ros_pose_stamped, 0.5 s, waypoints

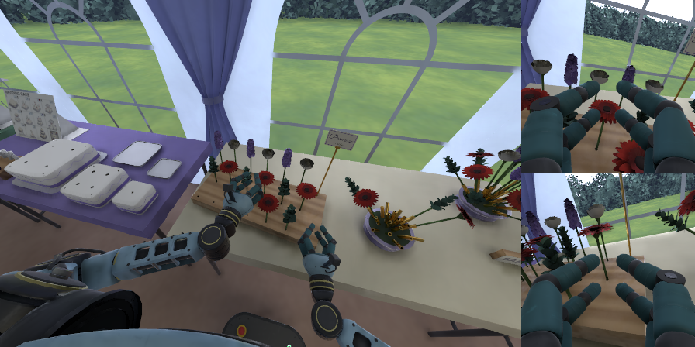R 416 -89 149, 99 13 -4, 12 -97 -22, 17, tips 19 -16 131, 19 16 132, -19 16 131, -19 -16 132. L 485 137 260, 99 -13 -4, -13 -98 17, 16, tips 19 16 131, 19 -16 131, -19 -17 132, -19 16 131. Base. Camera 130 19 681, 67 17 -72, 24 -97 0
right_pose: {position: {x: 0.4163, y: -0.0888, z: 0.1486}, orientation: {x: -0.720, y: 0.032, z: -0.683, w: 0.124}}
right_gripper: {position: 0.0166}
right_thumb: {thumb_x: 0.0188, thumb_y: -0.0163, thumb_z: 0.1310}
right_index: {index_x: 0.0186, index_y: 0.0165, index_z: 0.1316}
right_middle: {middle_x: -0.0186, middle_y: 0.0163, middle_z: 0.1307}
right_ring: {ring_x: -0.0186, ring_y: -0.0161, ring_z: 0.1315}
left_pose: {position: {x: 0.4853, y: 0.1372, z: 0.2596}, orientation: {x: 0.719, y: 0.014, z: 0.686, w: 0.106}}
left_gripper: {position: 0.0163}
left_thumb: {thumb_x: 0.0189, thumb_y: 0.0160, thumb_z: 0.1314}
left_index: {index_x: 0.0186, index_y: -0.0165, index_z: 0.1313}
left_middle: {middle_x: -0.0186, middle_y: -0.0166, middle_z: 0.1317}
left_ring: {ring_x: -0.0186, ring_y: 0.0158, ring_z: 0.1315}
base: {forward: 0.0000, left: 0.0000, turn_left: 0.000}

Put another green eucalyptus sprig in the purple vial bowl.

right_pose: {position: {x: 0.4044, y: -0.0142, z: 0.0880}, orientation: {x: -0.709, y: -0.069, z: -0.695, w: 0.097}}
right_index: {index_x: 0.0186, index_y: 0.0157, index_z: 0.1316}
right_middle: {middle_x: -0.0186, middle_y: 0.0164, middle_z: 0.1307}
right_ring: {ring_x: -0.0186, ring_y: -0.0160, ring_z: 0.1316}
left_pose: {position: {x: 0.5106, y: 0.1967, z: 0.1639}, orientation: {x: 0.718, y: -0.036, z: 0.691, w: 0.073}}
left_gripper: {position: 0.0168}
left_thumb: {thumb_x: 0.0190, thumb_y: 0.0152, thumb_z: 0.1314}
left_index: {index_x: 0.0186, index_y: -0.0165, index_z: 0.1314}
left_middle: {middle_x: -0.0186, middle_y: -0.0158, middle_z: 0.1317}
left_ring: {ring_x: -0.0186, ring_y: 0.0160, ring_z: 0.1312}
base: {forward: 0.0000, left: -0.0001, turn_left: 0.000}
